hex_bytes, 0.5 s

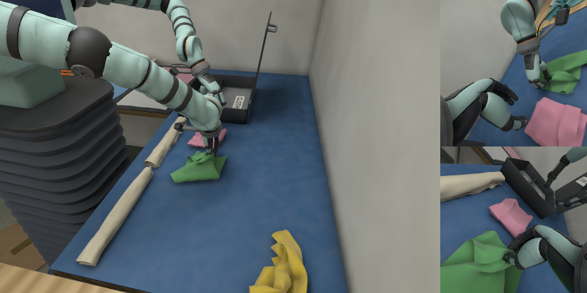R -31 498 659, -4 99 -13, 27 13 95, 0, tips 13 36 102, 18 47 104, 3 46 104. L -28 395 774, 2 100 -2, -76 3 64, 33, tips 12 -17 104, 18 -63 105, 3 -63 105. Base. Camera 527, 0 58 81, 100 0 0

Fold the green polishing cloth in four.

81087380B7B880781AB287F97388178018A2810800883809800800800800800800977800800800800800800800800800800800800
